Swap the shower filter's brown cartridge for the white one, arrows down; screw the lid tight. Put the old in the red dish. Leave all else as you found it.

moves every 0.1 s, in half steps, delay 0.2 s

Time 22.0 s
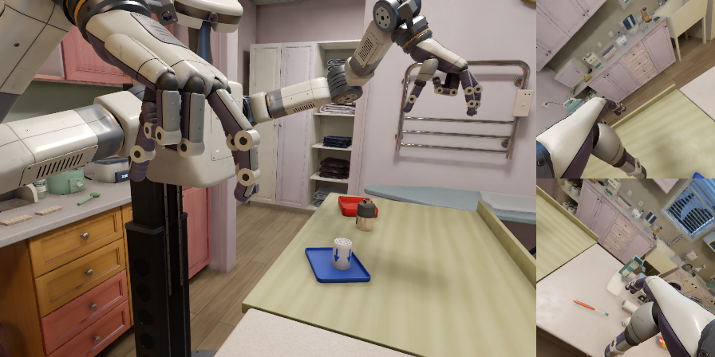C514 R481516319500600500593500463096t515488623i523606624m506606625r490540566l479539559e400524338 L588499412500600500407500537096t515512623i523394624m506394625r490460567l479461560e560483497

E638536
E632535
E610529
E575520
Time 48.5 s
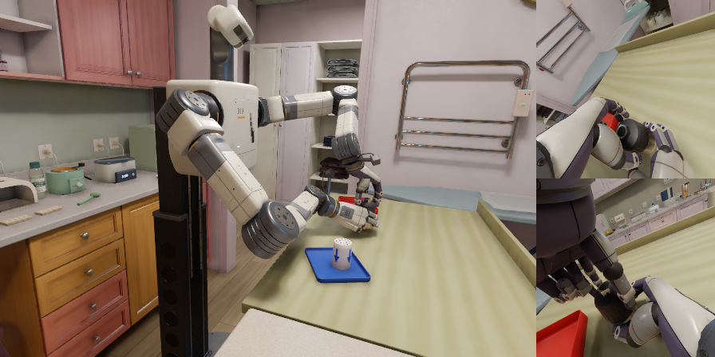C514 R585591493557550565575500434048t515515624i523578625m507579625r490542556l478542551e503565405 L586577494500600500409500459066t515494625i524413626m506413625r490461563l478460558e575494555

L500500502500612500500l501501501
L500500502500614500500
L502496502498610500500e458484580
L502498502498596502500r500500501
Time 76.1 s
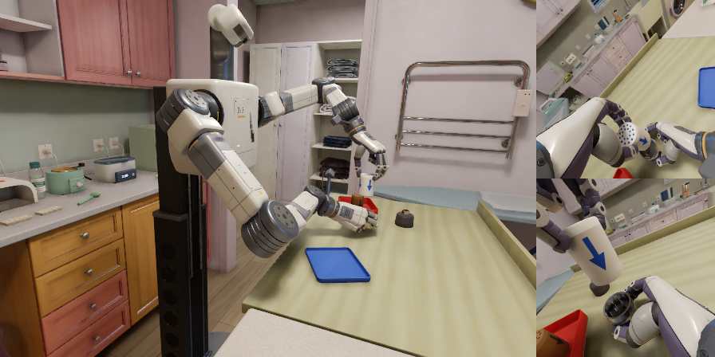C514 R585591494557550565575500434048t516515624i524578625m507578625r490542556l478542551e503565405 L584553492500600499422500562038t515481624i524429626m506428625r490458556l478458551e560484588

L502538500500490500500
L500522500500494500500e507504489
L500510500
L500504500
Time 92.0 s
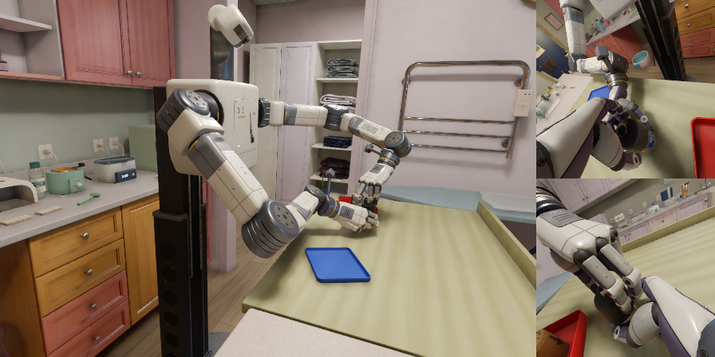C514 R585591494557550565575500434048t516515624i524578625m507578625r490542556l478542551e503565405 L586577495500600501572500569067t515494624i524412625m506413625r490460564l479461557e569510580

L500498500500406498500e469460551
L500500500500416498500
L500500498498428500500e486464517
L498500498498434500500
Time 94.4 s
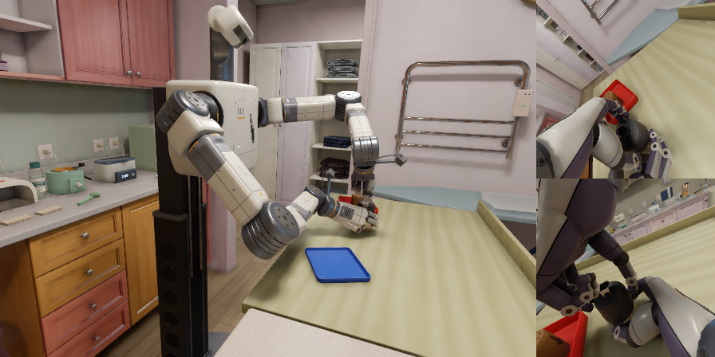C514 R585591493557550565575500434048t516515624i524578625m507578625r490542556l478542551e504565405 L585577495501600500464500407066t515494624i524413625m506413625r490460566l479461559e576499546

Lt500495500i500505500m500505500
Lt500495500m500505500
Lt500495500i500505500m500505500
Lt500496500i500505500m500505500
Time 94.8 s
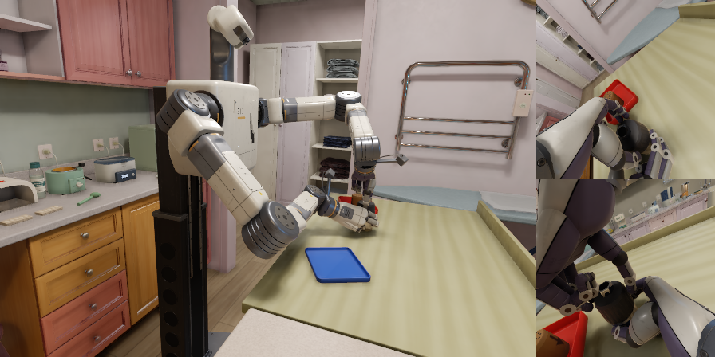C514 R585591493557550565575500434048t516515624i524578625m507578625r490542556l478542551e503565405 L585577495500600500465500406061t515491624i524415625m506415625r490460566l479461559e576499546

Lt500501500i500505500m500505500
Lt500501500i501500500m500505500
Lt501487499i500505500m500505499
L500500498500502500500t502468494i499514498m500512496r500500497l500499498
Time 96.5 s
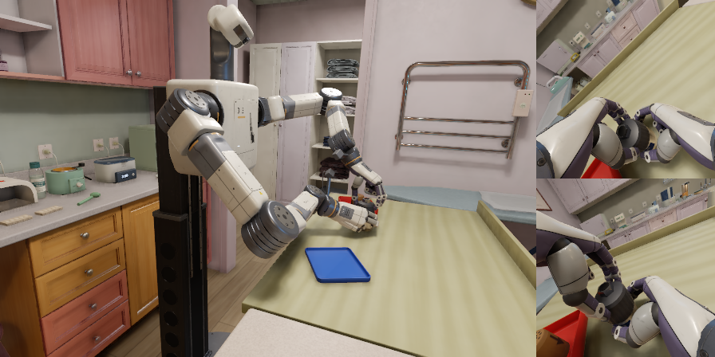C514 R585591494557550565575500434048t515515624i524578625m507578625r490542556l478542551e503565405 L585578495500600501418500557048t515485624i523421626m505422625r491459557l479459552e565495585

L500502500500564502500r500499499e498446480
L502502502500554502500
L502502502500546500500e503486488
L502502500500542500500e503530510
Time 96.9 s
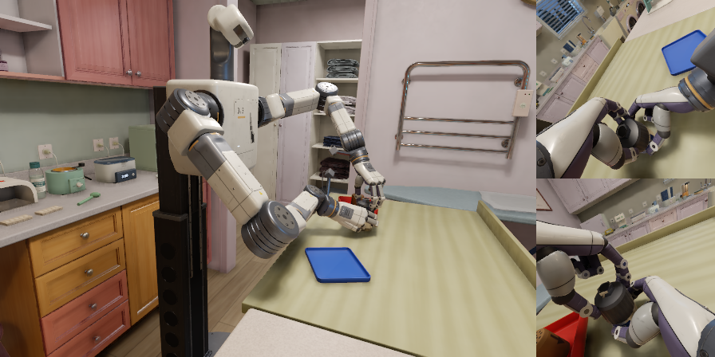C514 R585591494557550565575500434048t515515624i524578625m507578625r490542556l478542551e503565405 L585578495500600500458500591048t514485624i524421626m505422625r490458556l478458551e562488587

L502502502500542502500e502564524
L502502502500546502500e502572522
L502502502500562502500e507582509
L500502500500580500500e513584493
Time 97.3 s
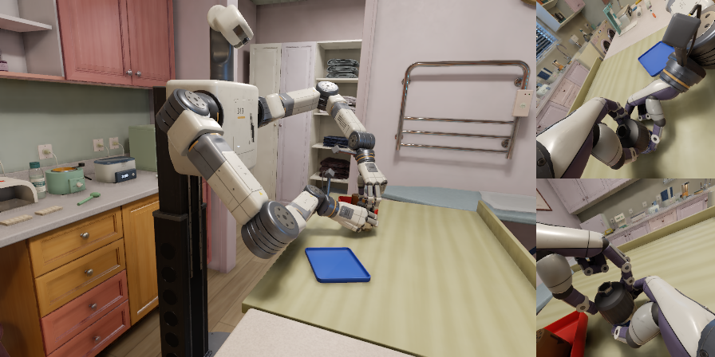C514 R585591494557550565575500434048t515515624i524578625m507578625r490542556l478542551e503565405 L585578495500600500488500599048t514485624i524422626m505422625r490458556l478458551e563491587

L502502502500596500500
L502502502500606500500
L502502500500612500500
L500502500500614500500e539514408
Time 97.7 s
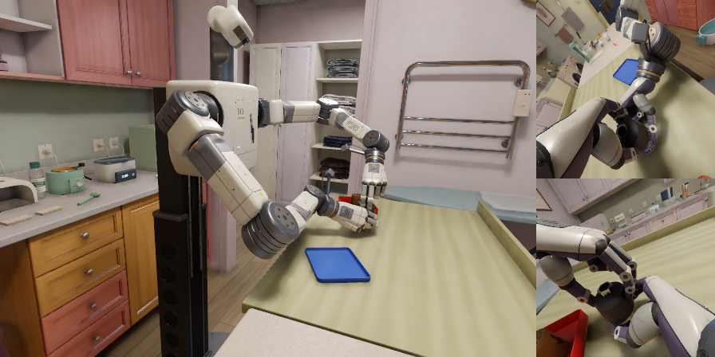C514 R585591494557550565575500434048t515515624i524578625m507578625r490542556l478542551e504565405 L585578495500600500546500589048t514485624i524421626m505422625r490458556l478458551e567508583

L500502500500614500500
L502502500502616500500e530498399
L502502500502592500500
L502500500502548500500
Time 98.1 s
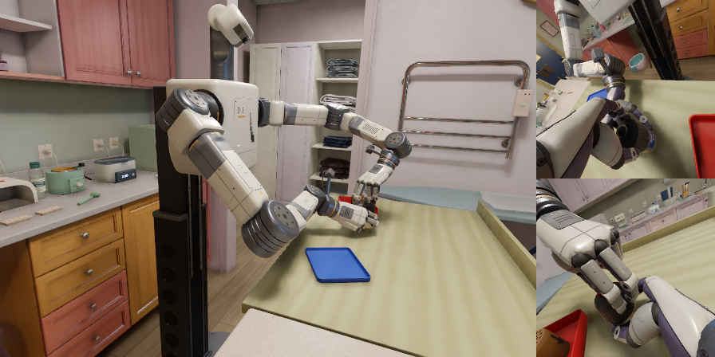C514 R585591494557550565575500434048t515515624i524578625m507578625r490542556l478542551e503564405 L585578495500600499592500539048t514485624i524422626m505422625r490458556l478458551e573510569

hold
hold
hold
Lt504464490i497520496m501518495
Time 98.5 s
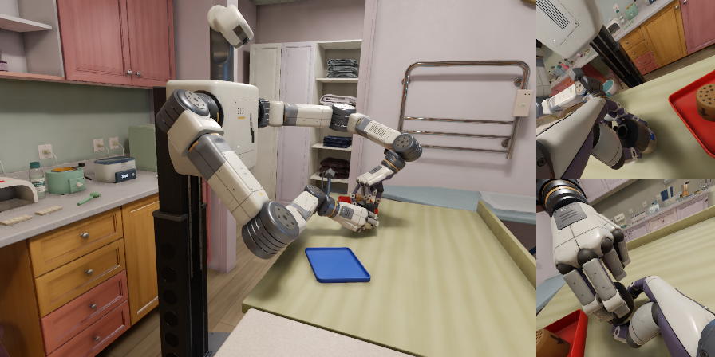C514 R585591494557550565575500434048t516515624i524578625m507578625r490542556l478542551e503565405 L585578495500600500600500499048t515485624i524422626m505422625r490458556l478458551e575510559

L502502502500502500500t501487498i499507499m500506499
Lt500501500i500499500m500499500
L500502502500500500500t500503500i501497500m499497500
Lt500505500i501496500m500496500
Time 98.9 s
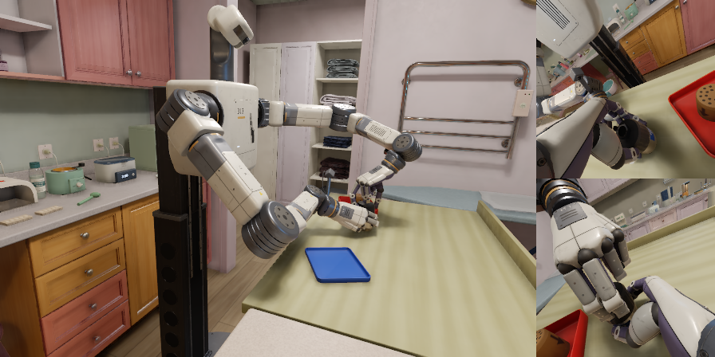C514 R585591494557550565575500434048t516515624i524578625m507578625r490542556l478542551e503565405 L585578495500600500600500498049t515486624i524421626m506422626r490458556l478458551e575510559

L502500500500492500500t501511500i500489500m501489500r500500503l500500503
L502500500500456500500t501508500i499493500r500501504l500501503
L500498500500416500500t500503500i499498500m501497500r500500505l501502506e483496570
L500498502500392500500t500498500r500500504
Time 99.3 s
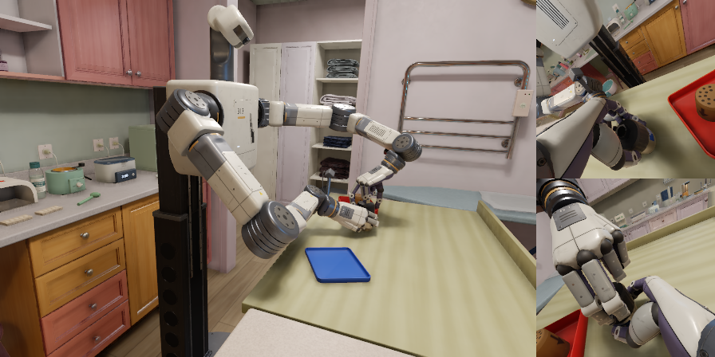C514 R585591494557550565575500434048t516515624i524578625m507578625r490542556l478542551e503565405 L585578495500600500600500500062t515492624i525415626m505416626r490458557l478459552e575510560

L500496500500384500500i500502500m500503500r500500503l500500503e465486600
L500498500498384500500t500498500r500500502l500500502
L500498498498386500500r500500502
L500498500498394500500e459476574
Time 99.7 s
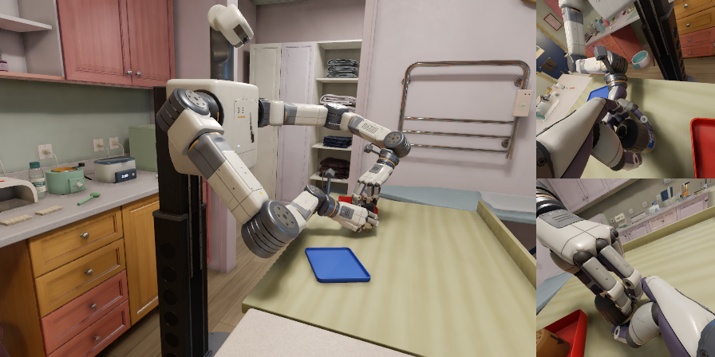C514 R585591494557550565575500434048t516515624i524578625m507578625r490542556l478542551e503565405 L585578495500600501579499561067t515495624i524413626m506413626r490458563l479460557e571509575

L500498498498406500500r500501501l500500501e469458551
L500500498500416498500r500501501
L500500498500426500500
L500500498498434500500r500501501
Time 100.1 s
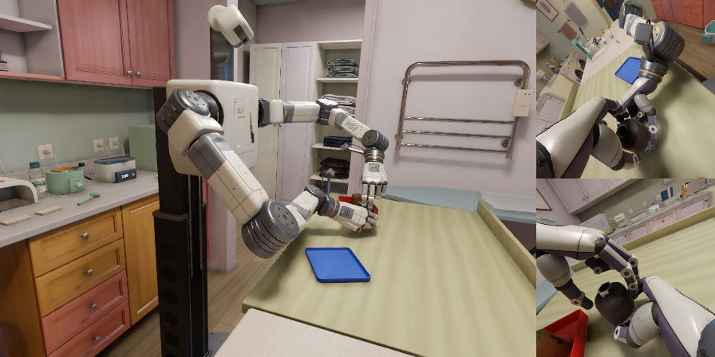C514 R585591494557550565575500434048t515515624i524578625m507578625r490542556l478542551e503565405 L585577495500600501519499598066t515494624i524413626m506413626r490458565l478460559e563504589

L500500500498436500500e489506515
L498502500500432500500e493532513
L500504500500426500500
L504502500500420500500
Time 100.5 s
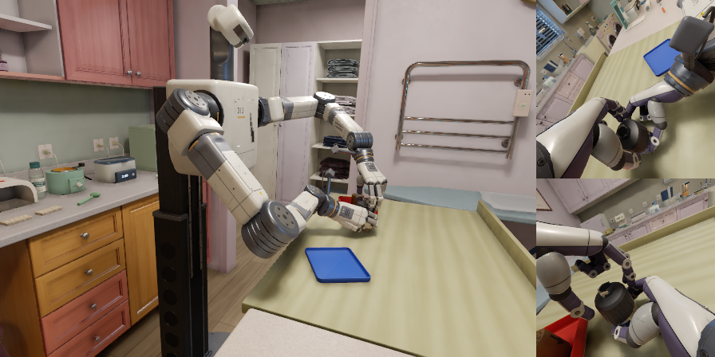C514 R585591494557550565575500434048t516515624i524578625m507578625r490542556l478542551e503565405 L585577495500600500471500596066t515494624i524413626m506413626r490460566l478460559e561500592

L504502498500412500500
L504502498500398500500
L502502498500390498500e545520423
L502502498500388498500
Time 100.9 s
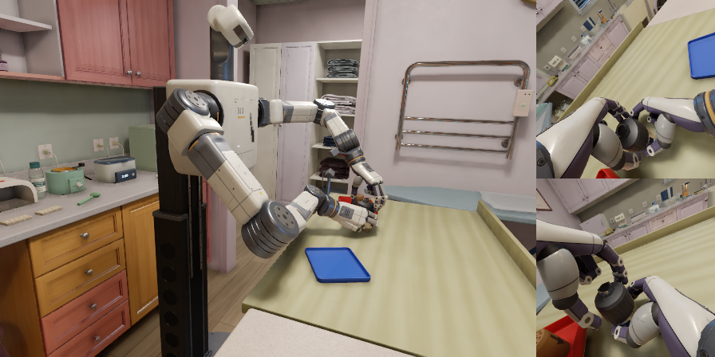C514 R585591494557550565575500434048t516515624i524578625m507578625r490542556l478542551e503565405 L585578495499600500420499560066t515494624i524413626m506413626r490460566l478460559e564508589

L502502498502386500500e548516393
L502502498502384502500
L500500498502384502500e534508390
L498502500502386502500e526474393
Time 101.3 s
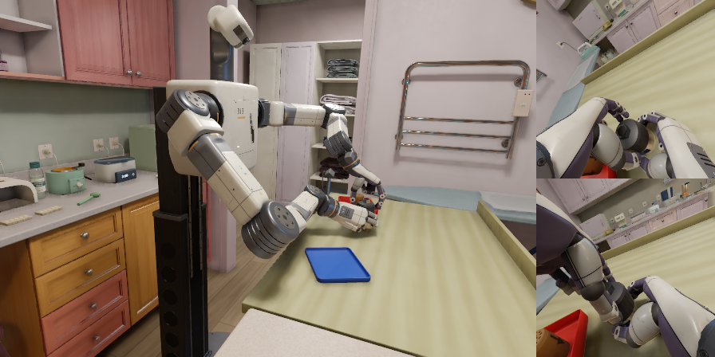C514 R585591494557550565575500434048t516515624i524578625m507578625r490542556l478542551e504566405 L585578495500600499401500486066t515494624i524413626m506413626r490460566l478460559e573512570

Re498496500 L500500500502386502500e518444398
L502500500502386502500e511432403
Re498500500 L500500500502416502500e504448433
L500498500502458500500
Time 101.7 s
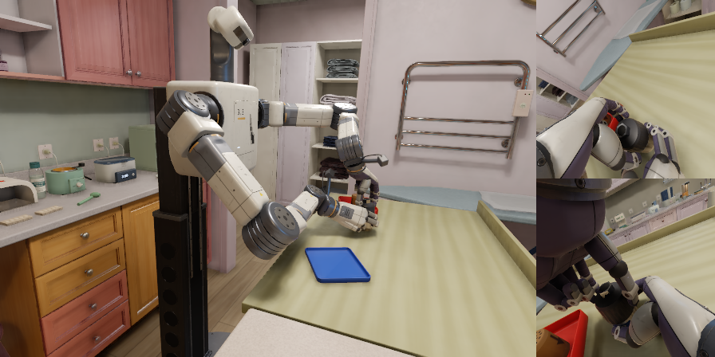C514 R585591494557550565575500434048t515515624i524578625m507578625r490542556l478542551e504565405 L585578494500600499432499426066t515494624i524413626m506413626r490460566l478460559e576508555

hold
hold
hold
L502502498t500495500i500504500m500505500e500492496
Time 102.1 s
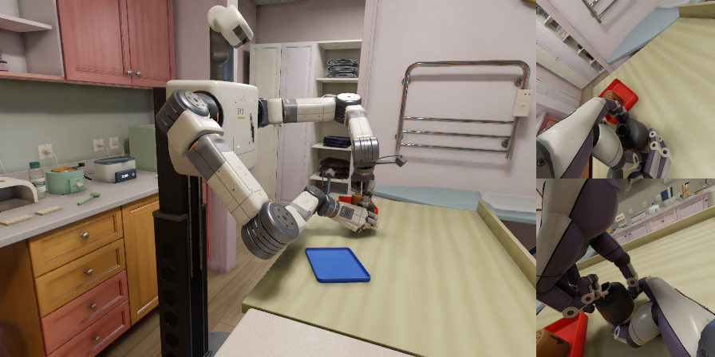C514 R585591494557550565575500434048t516515624i524578625m507578625r490542556l478542551e503565405 L585578494501600500465500406066t515494624i524413626m506413626r490460566l478460559e576501546

Le499488492
Li500504500m500505500e499484492
Lt500496500i500504500m500505500e498482496
Lt500496500i500505500m500505500
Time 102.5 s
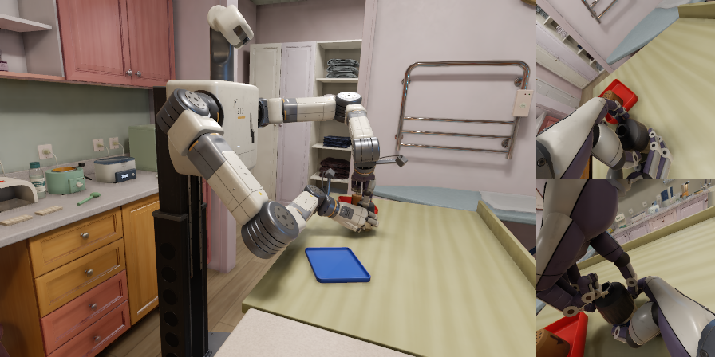C514 R585591494557550565575500434048t516515624i524578625m507578625r490542556l478542551e503565405 L585578494500600500465500406059t515490624i524416626m506417626r490460566l478460559e576500546

Lt500496500i500505500m500501500
Lt500500499i500501500m500501500
Lt501483498i499508499m500510498r500500499l501500499
Lt502466492i498517497m500518494r500500497l501500497
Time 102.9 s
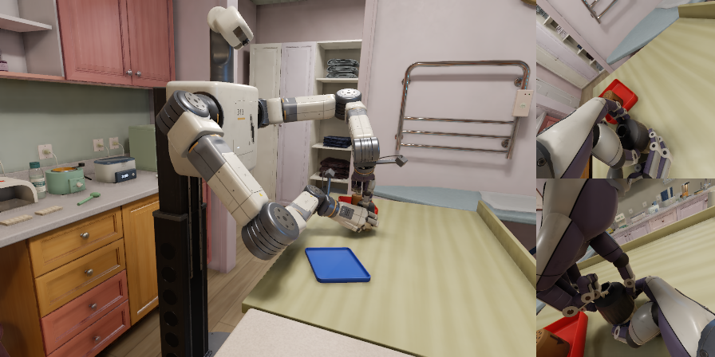C514 R585591494557550565575500434048t516515624i524578625m507578625r490542556l478542551e504566405 L585578494500600500464500407053t515488625i524420626m506420626r490460566l478460559e576498545

L500500500500508500500t504454485i498523495m500524492
L500500500500544500500i498523495r500500497
L502500500500582500500t505454484i498525494m500525492r500500497l500500498
L502500500500606500500l500500498
L502500500500610500500m499525491r500500497l501499498
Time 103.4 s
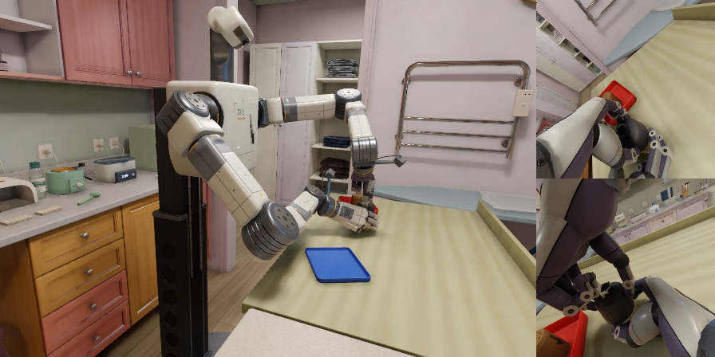C514 R585591494557550565575500434048t516515624i524578625m507578625r490542556l478542551e503566405 L585578494500600500455500411048t515485624i524421625m506422625r490460563l479460557e576497546

L502500500500610500500l501499498e486478580
L500502500500612500500t505454483r500499497l500499498
L500502500500612500500e471512613
L500502500500612500500l500500498
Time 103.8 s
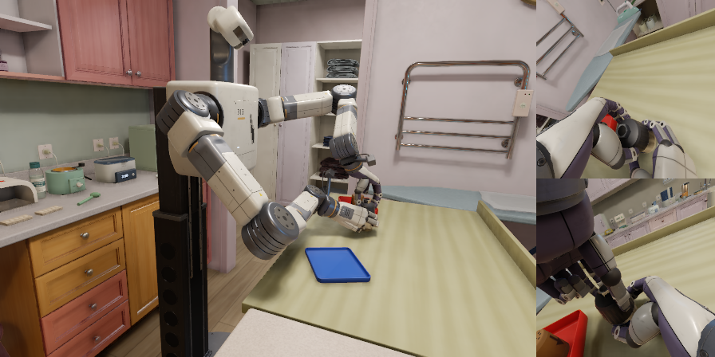C514 R585591493557550565575500434048t516515624i524578625m507578625r490542556l478542551e503565405 L585578494499600500403499475048t515485624i524422625m506422625r490460559l479459554e573492564

L500502500500612500500r499499498l500499498
L500502500498610500500
L500502500498600500500e467480553
L498502500498588500500r500498499
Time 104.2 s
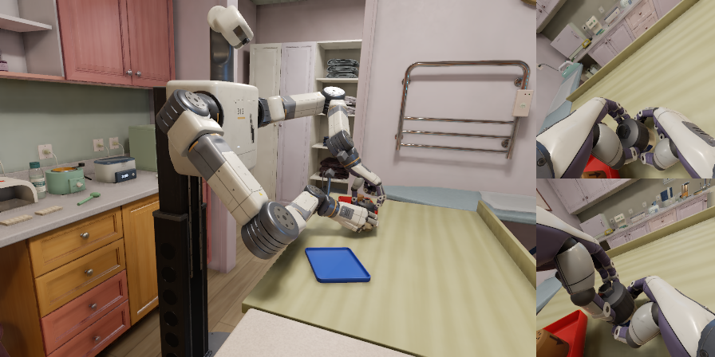C514 R585591493557550565575500434048t516515624i524578625m507578625r490542556l478542551e503565405 L585578495499600501409499541048t516485624i524421625m505422625r490459557l479459552e567494580

L498502498500578500500
Rt504546483i498474493m498478494 L500502498500560502500
L500502500500544502500e503450468
L502502500500536500500e503484486
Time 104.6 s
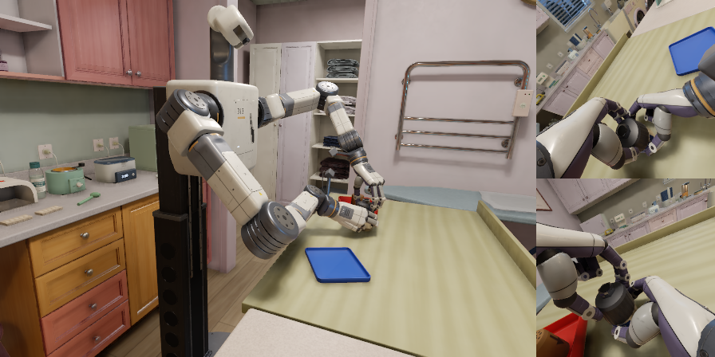C514 R585591493557550565575500434048t515515624i524578625m507578625r490542556l478542551e503565405 L585578495500600500452500588048t515485624i524421625m505422625r490457556l478458551e563488586

L502502500500536500500
L500500500500538500500e501558530
L500502500500544500500e501580536
L500502500500558500500e504596526
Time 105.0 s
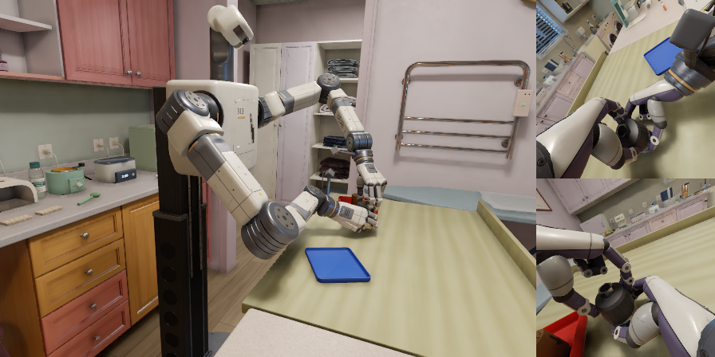C514 R585591493557550565575500434048t516514624i524578625m506578625r490542556l478542551e503565405 L585578494500600501478499598048t516485624i524421625m505422625r490457555l478458551e563484583

L500500500500574502500e511594505
L500502500498588502500
L500502500498600500500
L500500500498594500500
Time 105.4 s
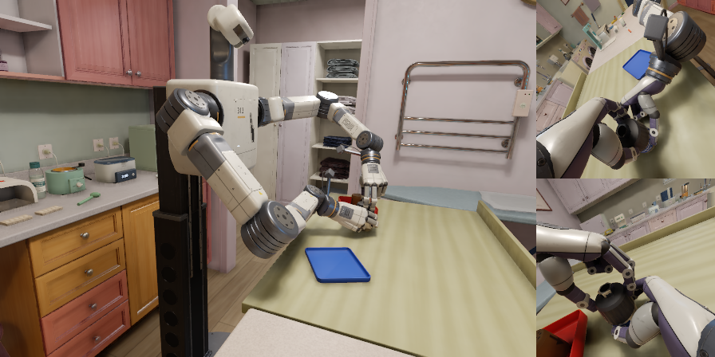C514 R585591493557550565575499434048t516514624i524578625m506578625r490542556l478542551e503565405 L585578495500600501517499599048t515485624i524421625m505422625r490457555l478458551e564501588

L500500500500570500500
L500500500500548500500e517502464
L498500500500538500500
L500500500500536500500t502454483m501524492
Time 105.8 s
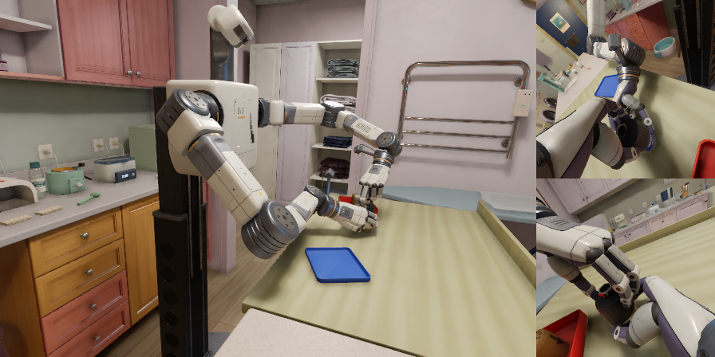C514 R585591493557550565575500434048t516514624i524577625m506577625r490542556l478542551e503565405 L585578494500600500572500570048t517485624i524421625m505422625r490457555l478458551e570508577

L500502500500536500500
L500502502500536500500
Ri497475494m500480494 L500500502500538502500e511498467
L500502502500538502500t499454483
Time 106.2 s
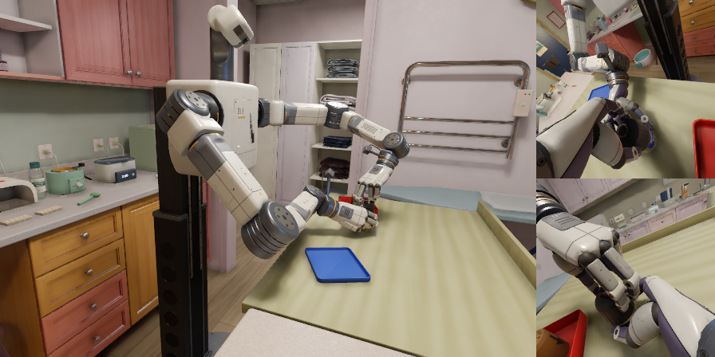C514 R585591494558550564575499434048t516514624i524577625m505577625r490542556l478542551e503565405 L585578494500600500585500553048t518485624i524421625m506423625r490457555l478458551e572509572

L500502502500538500500
L500502502500532500500
L500502502502524500500
Rt500548483m499481495 L500502502502518500500t495454483m500522492
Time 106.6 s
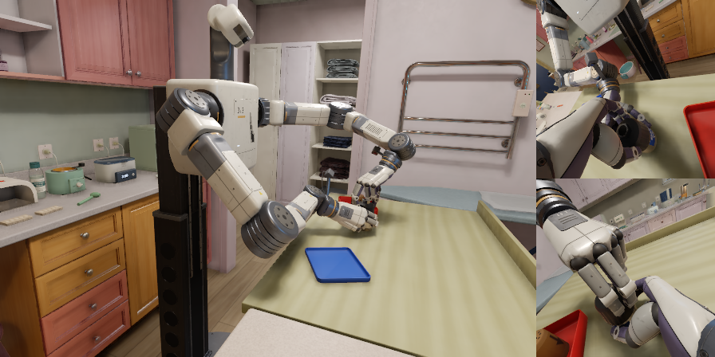C514 R585591494558550564574499433048t517513624i524577625m506577625r490542556l478542551e503565406 L585578494500600500595500530048t519485624i524421625m506423625r490457555l478458551e574509566

L500502502502516500500
L500502504500516500500t492454483
L500502502500516500500
R500500500500500500500 L500500500500498500500t490454482
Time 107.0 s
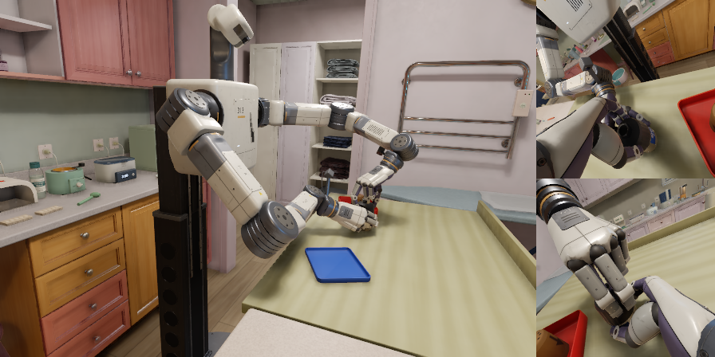C514 R585591494559550564574499433048t518513625i523577625m506576625r490542556l478542551e503565406 L585578494500600500598500519048t523485624i523421625m505424625r490457555l478458551e574509563

hold
Lt489454482
Rt499548482m500482495
hold
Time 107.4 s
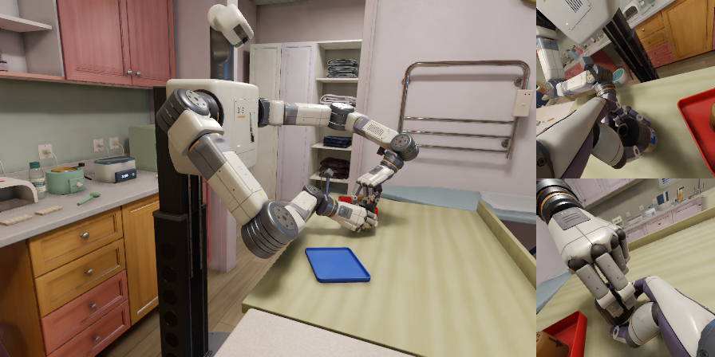C514 R585591494560550562572498431048t518513625i523577625m505576625r490542556l478542551e503566407 L585578494500600500598500519048t521485624i523421625m505424625r490457555l478458551e574509564

Rt498535491i499483497m501487497 Lt492465490i500518497m501516495
Rt499511499i500495500m500496500 Lt497490499i500505500m501505499
Rt500499500i500501500m500501500 Lt500501500i500499500m500499500
Rt500497500i500503500m499503500 Lt499503500i500497500m500497500
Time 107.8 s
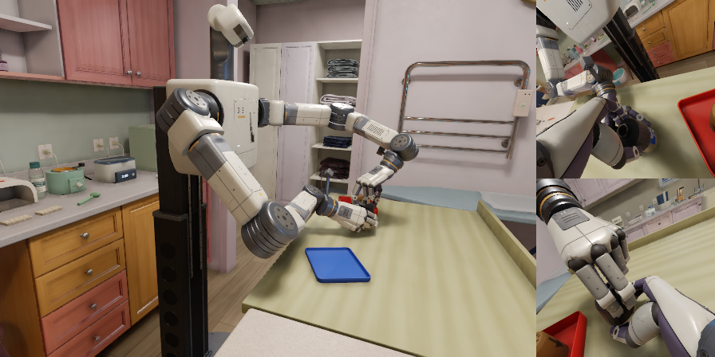C514 R585591494560550562573499431048t518513625i523577625m506576625r490542556l478542551e503566407 L585578494500600500598500519048t521485624i523421625m505424625r490457555l478458551e574509564

Rt500495499i500506500m499505500 Lt498505500i500495500m500495500
Rt498485498i500519500m500519500r500498503l500499501 Lt495517499i500482499m501482499r500501502l500501501
Rt498487499i500515500m501516500r500498506l501498505 Lt495514500i500485500m501485500r500502506l501502505
Rt498494500i500507500m501509500r500498505l500498504 Lt496507500i500494500m501491500r500501504l500502504
